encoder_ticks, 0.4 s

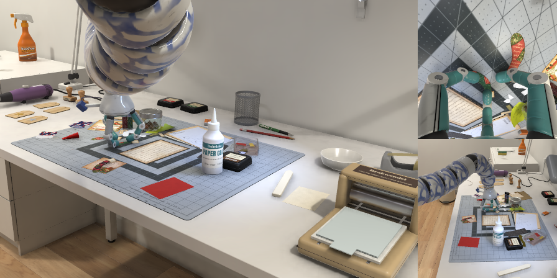R joints -30 19 -15 11 -19 -33 29, 640 406 4, 11 4 -99, 92 37 12, 32, tips 0 -24 132, 21 12 133, -21 12 133. Torso joints 534. Camera -127 -500 415, 75 58 -32, 62 -78 3
1705,2269,1883,2172,1835,1674,2378,32,0,-24,132,21,12,133,-21,12,133,534

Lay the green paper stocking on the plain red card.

1706,2269,1881,2176,1833,1668,2373,33,0,-25,133,21,12,133,-21,13,133,534
